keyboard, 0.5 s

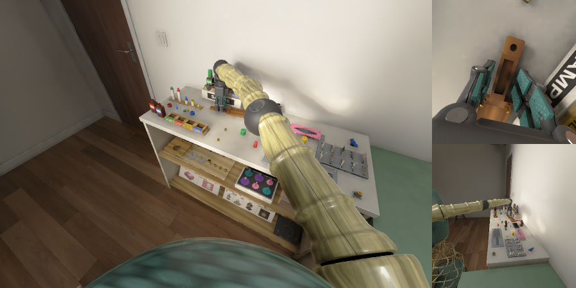R 28 565 886, 0 100 1, 31 -1 95, 42. Base. Head 10 45. Camera 592, 0 71 70, 100 0 0

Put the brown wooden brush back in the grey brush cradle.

> f1 x23
